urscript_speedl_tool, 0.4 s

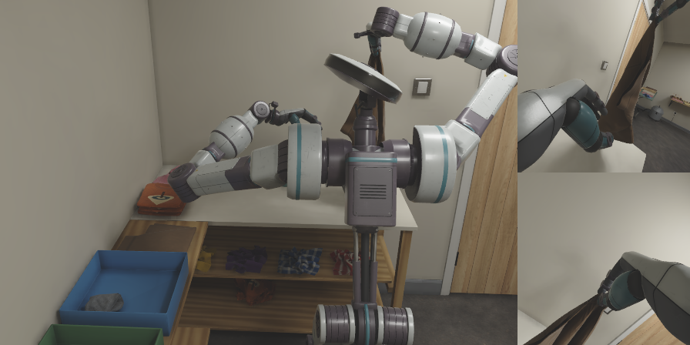R 463 329 1945, 21 84 49, -1 -50 86, 0, tips 21 49 154, 29 68 155, 5 63 154. L 231 663 1920, 74 59 -33, -56 25 -79, 41, tips 21 -27 153, 30 -89 154, 6 -88 154. Base. Camera 1815, 0 41 91, 100 0 0

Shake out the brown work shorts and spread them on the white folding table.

speedl(in_tool([-0.009, 0.002, -0.004, 0.00, -0.08, 0.02]), a=5) # right
rq_move(255) # right
set_thumb([0.000, 0.000, 0.000]) # right
set_index([0.000, 0.000, 0.000]) # right
set_middle([0.000, 0.000, 0.000]) # right
speedl(in_tool([-0.023, -0.025, 0.043, 0.25, 0.47, -0.41]), a=5) # left
rq_move(168) # left
set_thumb([0.000, 0.000, 0.000]) # left
set_index([0.000, 0.000, 0.000]) # left
set_middle([0.000, 0.000, 0.000]) # left
set_base([0.000, 0.000, 0.000])
